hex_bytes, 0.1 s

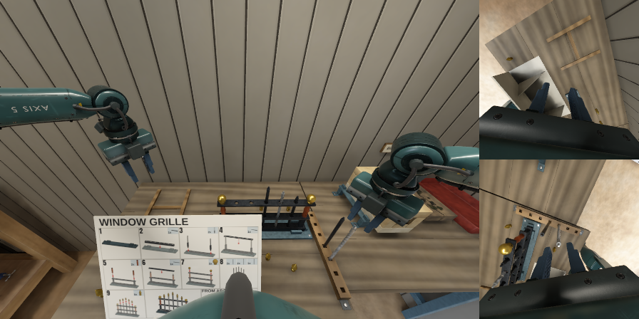R 307 368 228, 0 100 0, 56 0 -83, 30. L -288 318 353, 0 100 0, 62 0 78, 38. Base. Camera 618, 0 60 80, 100 0 0

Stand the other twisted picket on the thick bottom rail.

80180085A800800800BAB800800800800800800A7B800800800
